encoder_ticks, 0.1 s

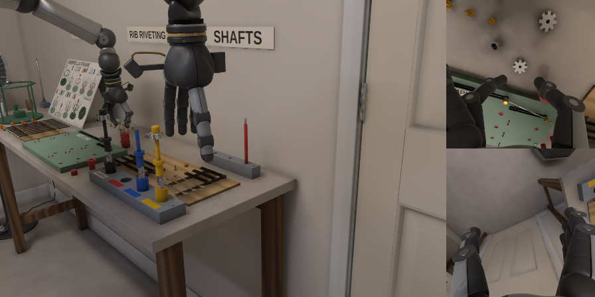R joints -39 133 22 112 -54 21 52, 483 -371 275, 0 0 -100, 0 100 0, 126, tips 0 -75 145, 23 74 147, 0 74 147, -23 74 147. L joints 91 76 -122 87 -55 -3 -131, 446 571 78, 7 6 -100, 61 -79 -1, 42, tips 0 31 145, 23 -102 130, 0 -29 146, -23 -102 129. Torso joints 834. Base. Camera 325 -989 465, 30 90 -32, 94 -33 -4
1605,3565,2299,3322,1429,2285,2637,126,0,-75,145,23,74,147,0,74,147,-23,74,147,3085,2913,655,3038,1418,2018,555,42,0,31,145,23,-102,130,0,-29,146,-23,-102,129,834,0,0,2048

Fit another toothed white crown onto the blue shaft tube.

1605,3565,2298,3322,1429,2285,2637,126,0,-75,145,23,74,147,0,74,147,-23,74,147,3039,2886,648,2994,1469,2035,560,42,0,31,145,23,-102,129,0,-29,146,-23,-102,129,834,0,0,2048
